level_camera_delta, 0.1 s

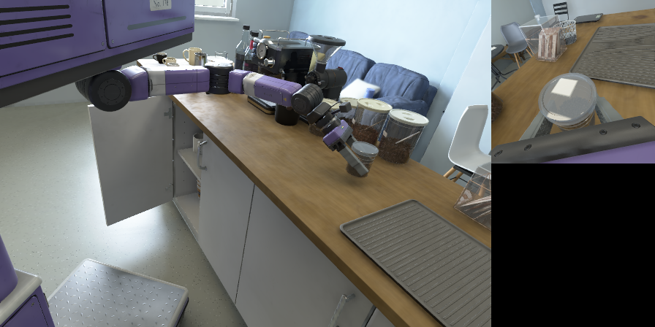R 408 430 776, 73 55 -41, -49 0 -87, 67. Camera 1356, 6 51 86, 99 -12 0

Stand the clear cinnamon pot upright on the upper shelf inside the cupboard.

R478481516499501499495
